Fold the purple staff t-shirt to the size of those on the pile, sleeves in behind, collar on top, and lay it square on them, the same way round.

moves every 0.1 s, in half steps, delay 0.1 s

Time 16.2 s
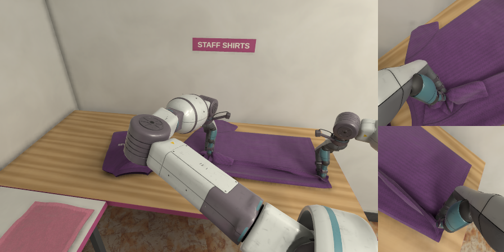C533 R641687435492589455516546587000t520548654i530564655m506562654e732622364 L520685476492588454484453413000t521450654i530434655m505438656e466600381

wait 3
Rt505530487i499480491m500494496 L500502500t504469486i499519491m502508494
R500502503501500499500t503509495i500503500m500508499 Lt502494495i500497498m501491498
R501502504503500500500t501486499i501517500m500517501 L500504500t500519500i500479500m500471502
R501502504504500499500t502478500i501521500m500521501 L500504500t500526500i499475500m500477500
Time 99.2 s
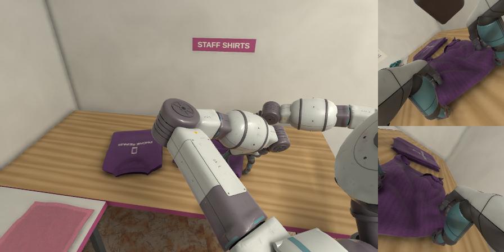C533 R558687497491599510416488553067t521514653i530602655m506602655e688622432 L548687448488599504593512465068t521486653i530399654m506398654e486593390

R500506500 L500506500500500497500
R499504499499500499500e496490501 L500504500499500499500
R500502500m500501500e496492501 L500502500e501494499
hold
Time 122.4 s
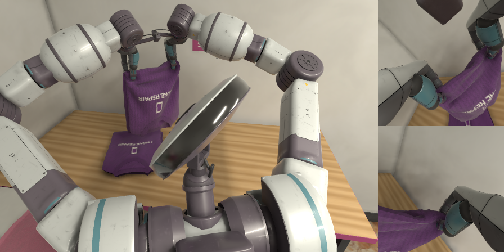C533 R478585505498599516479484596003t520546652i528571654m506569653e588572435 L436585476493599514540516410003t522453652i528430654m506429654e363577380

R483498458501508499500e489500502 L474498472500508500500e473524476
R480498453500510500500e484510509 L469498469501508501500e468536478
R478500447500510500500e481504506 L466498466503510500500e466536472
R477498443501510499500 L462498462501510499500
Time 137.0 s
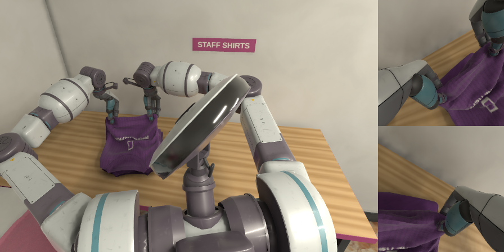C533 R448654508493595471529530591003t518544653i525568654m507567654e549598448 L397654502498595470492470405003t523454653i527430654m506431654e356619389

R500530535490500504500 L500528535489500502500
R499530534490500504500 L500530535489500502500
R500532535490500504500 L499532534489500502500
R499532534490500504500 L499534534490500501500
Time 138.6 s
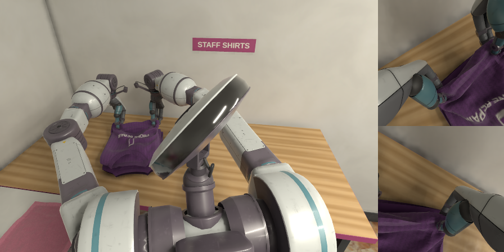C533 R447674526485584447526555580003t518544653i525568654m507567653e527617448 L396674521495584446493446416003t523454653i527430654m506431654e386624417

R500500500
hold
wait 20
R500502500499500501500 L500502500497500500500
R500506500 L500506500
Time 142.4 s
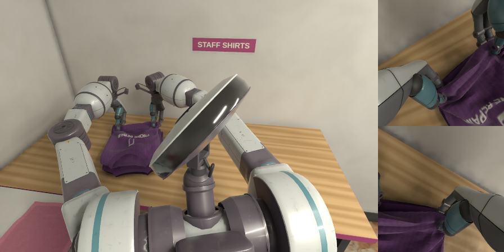C533 R447677526484582445525557578006t520544652i531570654m506572654e525619448 L396677520495582443493443418007t523454652i530428654m506427653e389625418

Rt502481501i498520500m500518501 Lt498520501i500482501m500483501
Rt501485501i499515500m500511501 Lt499516501m500490501
Rt500495500i499505500m500505500 Lt499506500i500497500m500496500
Ri500499500 Lt500501500
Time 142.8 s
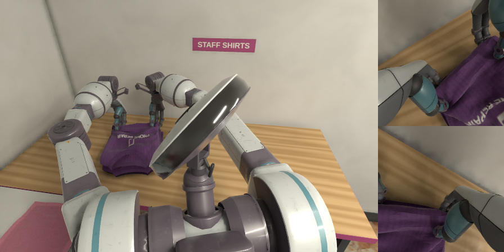C533 R447677526484582445525557578043t522526653i530590654m506589655e525619448 L396677520495582443493443418043t521474653i530410655m506411654e389625419

Rt500501500i500498500 Lt500499500m500501500
Li500501500
L500498500
R500498500 Le503490503
L500498503
R499498501
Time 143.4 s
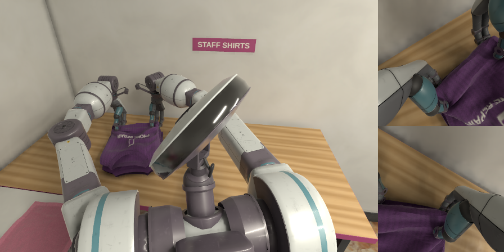C533 R447677526484582445525557578041t522527653i530588654m506588654e525619448 L396677520495582443493443418040t521473653i530412655m506412654e389624419

hold
hold
R501500501
hold
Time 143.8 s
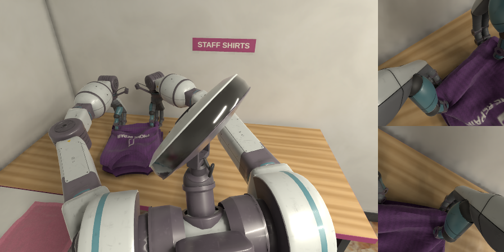C533 R447677526484582445525557578041t522527653i530588654m506588654e524619447 L396677521495582443493443418040t521473653i530412655m506412654e389624419

hold
L500498500
hold
hold
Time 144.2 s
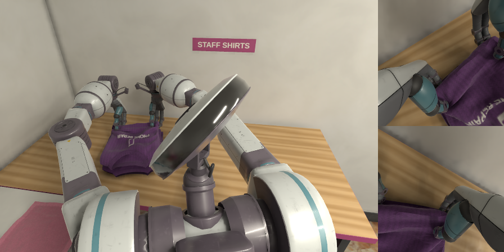C533 R447677526484582445525557578041t522527653i530588654m506588654e524619447 L396676521495582443493443418040t521473653i530412655m506412654e389624419

R500498500
hold
hold
Rt500497500i500503500m500503500 L500500503t500502500i500497500m500497500
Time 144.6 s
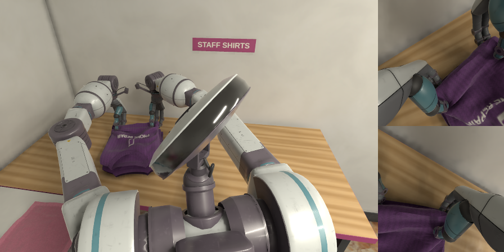C533 R447676526484582445525557578041t522527653i530588654m506588654e524619447 L396676521495582443493443418040t521473653i530412655m506412654e389624419

R500500503t500494500i500506500m500507500 Lt500506500i500494500m500494500
R500500506501500499500t500491500i500509500m500509500 L500500503503500500500t500509500i500491500m500491500
R500500506504500499500 L498500504i500493500m500493500
R497500506504498499500 L498500507506500500500
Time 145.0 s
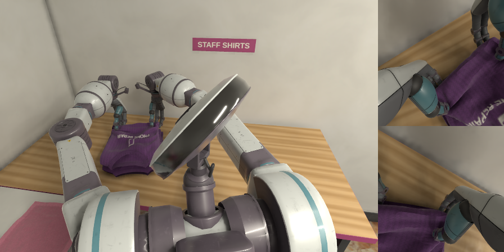C533 R447676527485583446526556579057t522519653i530597655m506597654e524619447 L396676521495583444493444418057t521480653i530403655m506403655e389624419

R498500507506498497500 L500498508507500499500t500502500
R498500510509500497500 L498498510507500499500
R497498511509500497500 L497498511510500499500
R498496513510500499500 L498498513510500499500
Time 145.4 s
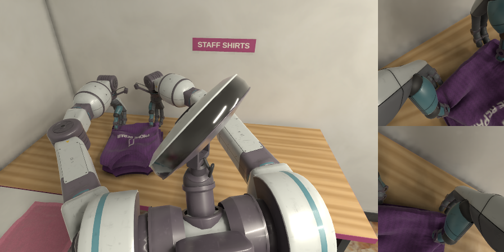C533 R447676529487586450526552582059t522518653i530598654m506598654e523618447 L396676524496586448493448415060t521482653i530402655m506402655e388624418

R498496513511500498500 L497496511510500499500
R497494511511500498500 L498494510511500498500
R497492511511500498500 L500492511513500499500
R498484510513500496500 L498486510513500499500e478494482
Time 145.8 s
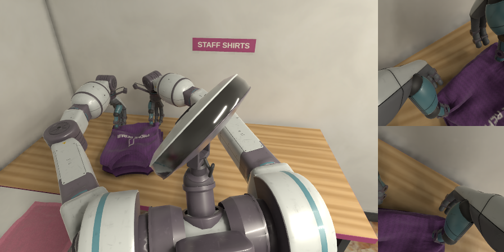C533 R446675532488589457527545585059t522518653i530598654m506598654e524617447 L395675526496589455492455411060t521482653i530402655m506402655e385625416

R498476510514500495500 L498478510514500501500e477488484
R498470507513500496500 L498468507516500499500e471488478
R498466504513500496500 L500464503516500499500e470488476
R499464499516500496500 L499460499517500498500
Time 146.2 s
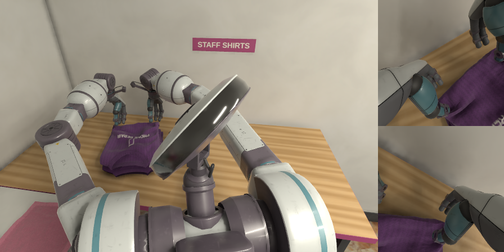C533 R446670534491593465528536589059t522518653i530598654m506598654e526613447 L395670528496593465492464407060t521482653i530402655m506402655e379622412

R499460493517500495500 L500458494517500498500
R502456487517500495500 L499456487517500498500
R502450485516500496500 L502452485517500498500
R502450482516498496500 L501450480517500498500
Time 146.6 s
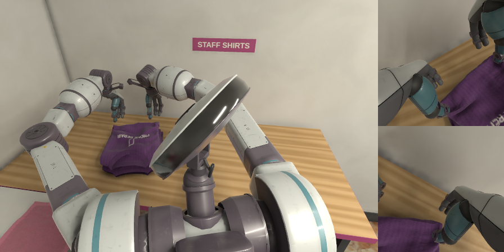C533 R446662533494597476529525592059t522518653i530598654m506598654e531607448 L395662527497597475491475404060t521482653i530402655m506402655e373621407

R501448480516498493500 L502448479517500498500
R501450477514500495500 L501448477517500498500
R501452475514500495500e523454492 L501452475516500496500e463486460
R504456472513500496500 L502456470514500498500
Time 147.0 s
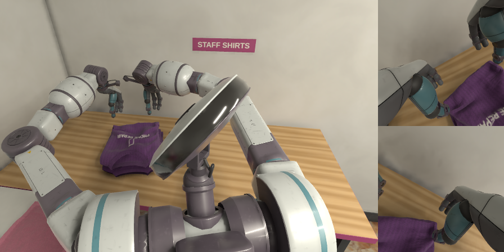C533 R447651528498599488529512595059t522518653i530598654m506598654e538597447 L396651523499599488491488401060t521482653i530402655m506402655e363619397

R503458468513500496500 L504458469513500499500
R504462469510500496500 L504464469510500499500
R504470472509500497500 L502470470509500497500
R501478477506500497500 L502476476507500499500
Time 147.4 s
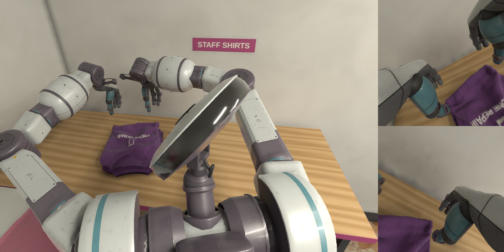C533 R447643522500600497529503596059t522518653i530598654m506598654e543590445 L397643517499600497491497400060t521482653i530402655m506402655e357618389

R502484482504500499500 L501482480504500499500
R502486487503500497500 L502488487504500499500
R503492492501500499500 L500492492
hold
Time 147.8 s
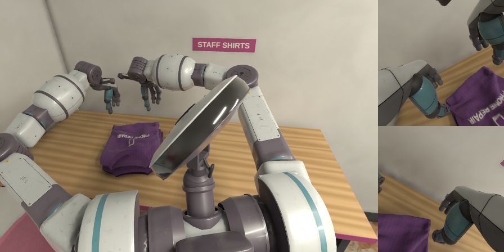C533 R448640519502600499529500596059t522518653i530598654m506598654e544587445 L397640514500600500491500400060t521482653i530402655m506402655e354618386

R500500500
hold
hold
R503500497500498500500t500499500i500501500m500501500 L500498497t500501500i500499500m500499500
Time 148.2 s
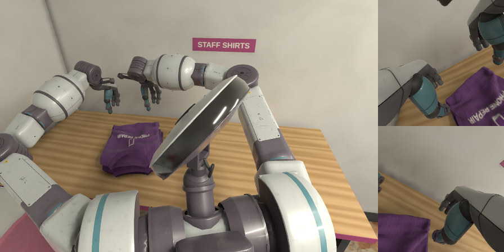C533 R448640519502600499529500596059t522518653i530598654m506598654e544587445 L397640514500600500491500400060t521482653i530402655m506402655e354618386

R507498493t500495500i500505500m500505500 L500496492t500505500i500495500m500495500
R515494489501496501500t500492500i500508500m500508500 L499494482t500508500i500492500m500492500
R520490484501494501500t500490500i500510500m500510500 L500490473503500500500t500510500i500490500m500490500
R531488477500490500500t500489500i500511500m500511500 L496486463t500511500i500489500m500489500e479496465
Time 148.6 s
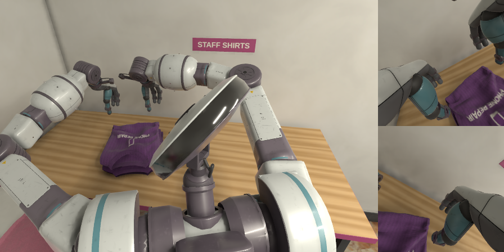C533 R450639517501600500527500596075t521511653i530606655m506606654e549586445 L397639511500600501491501400075t521489653i530394655m506394655e352618383

R539486472501488499500t500489500i500511500m500511500 L496484455503500500500t500511500i500489500m500489500e476492460
R549484465503486500500t500489500i500511500m500511500 L496480446503500500500t500511500i500489500m500489500
R555482460501484501500t500489500i500510500m500511500 L498480436504500499500t500511500i500490500m500489500
R564484454501482501500t500489499i500509500m500511500 L497478426504502499500t500511499m500489499
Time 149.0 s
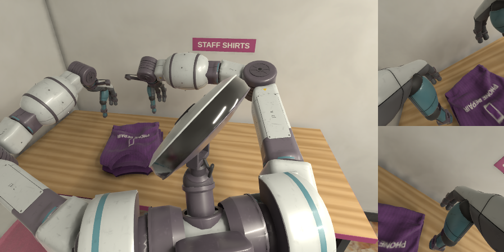C533 R458637511501600502519498598100t521498653i530619655m506619654e559583444 L396636502500600503491503400101t521502653i530381655m506381655e348617376

R568484450500480500500t500490498i500509499m500510500 L497478421504502499500t500510499i500491499m500490500
R573486446500478500500t500494499 L496478416504500499500e470498430
R574488447501478501500 L499482414504500499500e472494425
R577492448501478501500 L500484415504502499500
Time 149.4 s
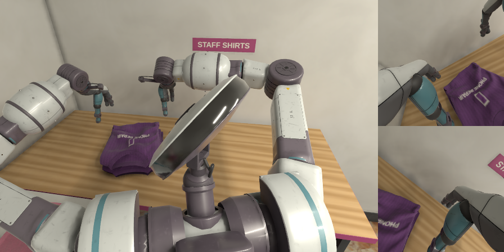C533 R473633500500600505502495600119t521486652i530630654m506630654e585582440 L395631484500600508491508401119t521513652i530371654m506370655e340617359

R577494448501478501500 L500490415504502499500
R577498448501478501500 L502494417504500499500
R577500448503478500500 L502498417504500499500
R577502448503478500500e603514456 L503500415504500499500
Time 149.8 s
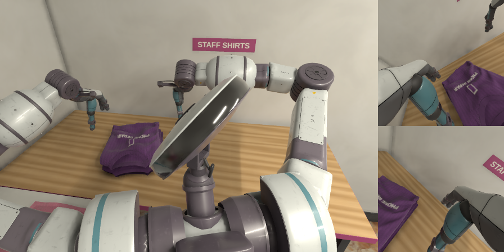C533 R487633490499600507489493599119t521486652i530630654m506630654e601583435 L395630469501599512491512401119t521514651i530370653m506370655e336618347

R577502448504478502500 L503500415506500497500
R578504446503480503500 L506500415507500499500
R580506448503480503500 L507500417507500499500
R577508450503478500500 L509500418507500499500
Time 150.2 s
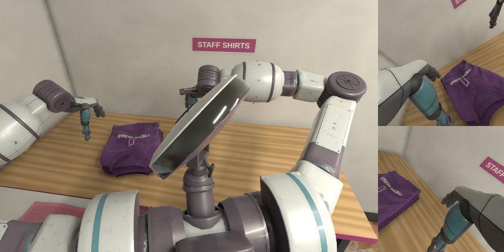C533 R504633477496599511472488595119t521486652i530630654m506630654e628590421 L396630450501598518491518402119t521514651i530370653m506370655e332620324

R575510452503480500500e594536434 L507500420504500499500
R570510454501482501500e584540435 L508500424504500499500
R564510457503482503500e576558440 L508500432504500499500
R555512465501484501500 L508500444504502499500
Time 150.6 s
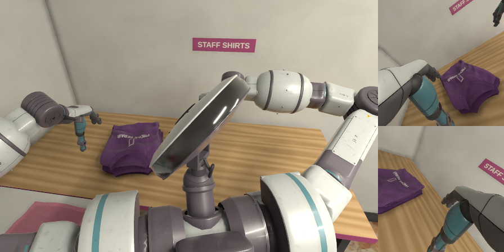C533 R518635468493599514459485590119t521486652i530630654m506630654e645599408 L398630434502597523491523403119t521514651i530370653m506370655e332622307

R548512472501488501500 L506500454
R536508477501490501500 L506502462501500499500
R528506483500492500500 L504502469501500499500
R519506488500496500500 L502500479501500499500
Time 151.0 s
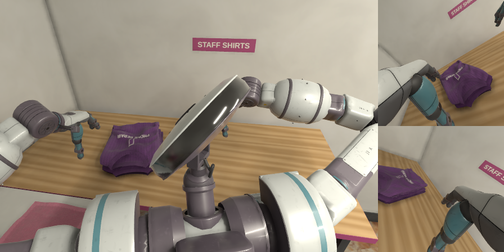C533 R527637462492599515453483586119t521486652i530630654m506630654e654605399 L399630426502597525491525404119t521514651i530370653m506370655e333622297

R512504492500498500500 L500500489
L500500497500500500500
L500500500
hold
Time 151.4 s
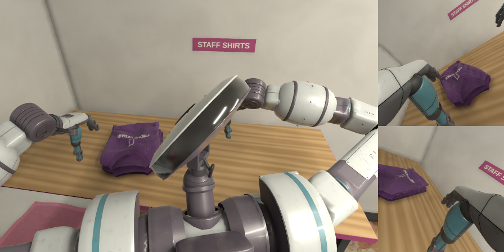C533 R528638461491598515452483586119t521486652i530630654m506630654e655606397 L399630424503597526491526404119t521514651i530370653m506370655e333622295

hold
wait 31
R499500501t500506501i500498500m500498500 Lt500492502i500506501m500502500
R496500501t500509501i500495501m500495500 L500500503t500489502i500509501m500505500
R492500500500502500500t500508501i500495501m500495500 L500502506
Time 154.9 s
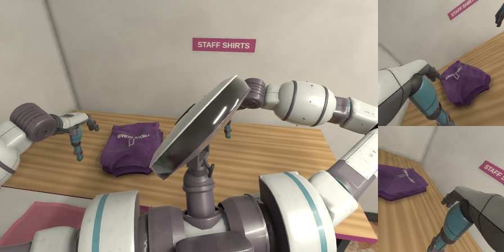C533 R528638461491599515452483586115t521492653i530627654m506628654e655606397 L399630424503597526491526404113t521507653i530377655m506372655e333622296

R487500501t500506500i500493500m500495500 L500502508497500500500t500494500i500505500m500504500
R482500501499504499500t500505500i500494500m500495500 L500504508t500496500i500505500m500504500
R477502502499504499500t500505500i500495500m500495500 L500504511497498500500t500496500i500505500m500504500
R472502502499506499500t500506500i500495500m500495500 L499506514497498500500t500495500i500505500m500504500
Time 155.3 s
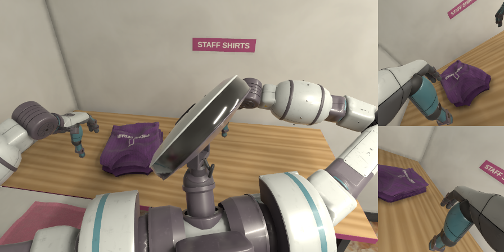C533 R524638462492599514454484587100t522500653i530619654m506621654e652604401 L399631426502597524491524403099t521500653i530384655m506378655e333622298

R467502503499506499500t500506500i500494500m500495500 L502506517496500501500t500495500i500505500m500505500
R462502503497508500500t500506500i500495500m500495500 L502508520496500501500t500496500i500505500m500505500
R459504503497508500500t500505500i500495500m500495500e459476538 L499510523494498500500t500496500i500505500m500505500
R455504501499510499500t500505500i500494500m500495500 L499512525494498500500t500496500i500505500m500505500
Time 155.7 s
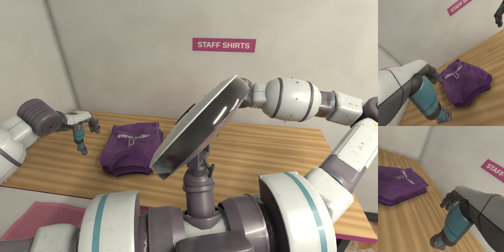C533 R517638462493599513458486590087t522507653i530612655m506615654e645601409 L399632430502598521492521403088t521495653i530390655m506383655e332622304

R450504502499510499500t500505500i500495500m500495500 L499512525494498500500t500496500i500505500m500505500
R448508502499510499500t500505500i500495500m500495500 L500514527494498500500t500496500i500505500m500505500
R449510504499510499500t500504500i500495500m500495500 L499516528494498500500t500496500i500505500m500505500
R449510504499510499500t500504500i500495500m500495500 L500518527496500501500t500496500i500505500m500505500
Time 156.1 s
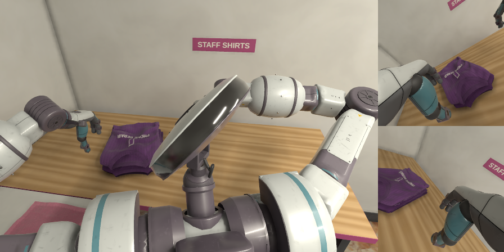C533 R507640463495599512465487593074t522512653i530605654m506609654e634597419 L399635435502599516493516402076t521490653i530397655m506390655e332622312

R449510504497512500500t500504500i500495500m500495500e442478540 L500518527494500503500t500496500i500505500m500505500
R449512504497512500500t500504500i500495500m500495500 L500518527493498501500t500496500i500505500m500505500
R449512504499512499500t500504500i500495500m500495500 L500520527494498500500t500496500i500505500m500505500e500494533
R452514504497510497500t500503500i500495500m500495500 L498524527494498500500t500496500i500505500m500505500e498496527
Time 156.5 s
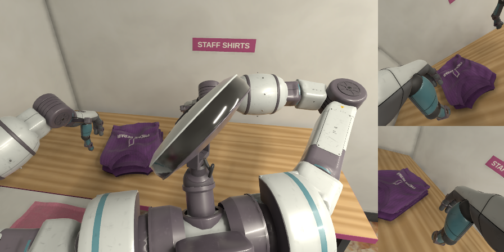C533 R496642464497599510473489596063t522517653i530599654m506602654e622593427 L399639441501599512494512401065t521485653i530403655m506396655e332622319

R452512504499510499500t500503500i500495500m500495500 L499524525494498500500t500496500i500505500m500505500e500498530
R453516503497510500500t500503500i500495500m500495500 L499524525493498501500t500496500i500505500m500505500e499502531
R452514504497510500500t500504500i500495500m500495500 L500522527t500496500i500505500m500505500
R453514505497512500500i500495500m500495500 L499524525494498500500t500496500i500505500m500505500
